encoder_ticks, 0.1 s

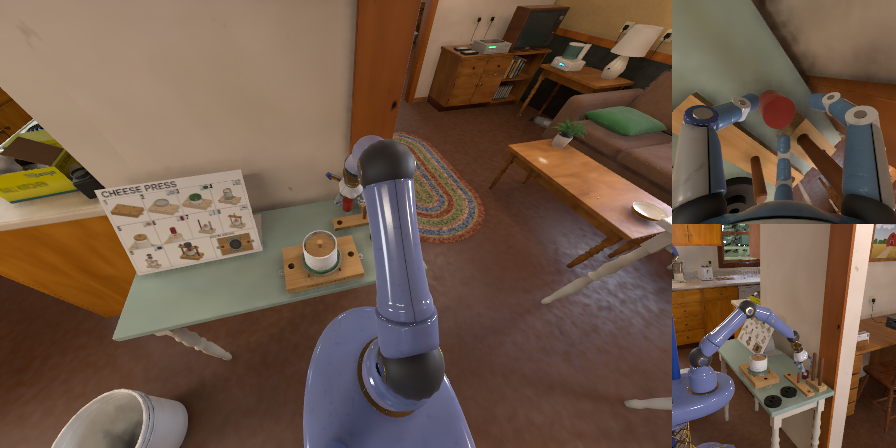R joints -2 42 -5 89 6 26 57, 678 -20 65, 39 -2 -92, 41 -89 20, 63, tips 0 -40 147, 34 20 147, -34 19 147. Torso joints 457. Base. Camera 16 139 716, 63 -10 -77, -16 -99 0
2024,2529,1987,3061,2121,2344,2693,63,0,-40,147,34,20,147,-34,19,147,457,0,0,2048

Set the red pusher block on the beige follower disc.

2027,2550,1991,3065,2124,2316,2690,63,0,-40,146,34,19,147,-35,19,147,457,0,0,2048
